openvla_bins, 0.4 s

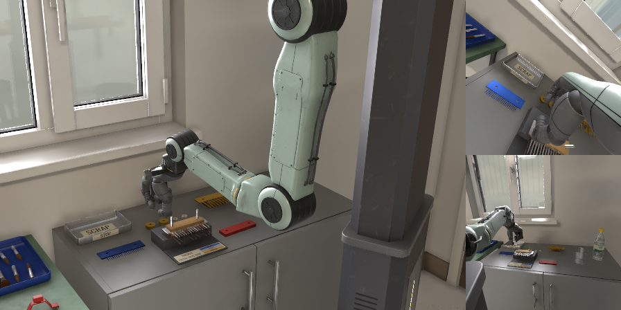R -208 160 1630, 1 93 36, -57 -29 77, 21, tips 22 29 128, 23 84 130, 8 53 89, -13 49 79. Base. Camera 1653, 2 -93 -36

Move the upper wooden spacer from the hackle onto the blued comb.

168 130 141 126 126 130 45 128 128 128 128 128 128 128 128 128 128 128 128 128 128 128
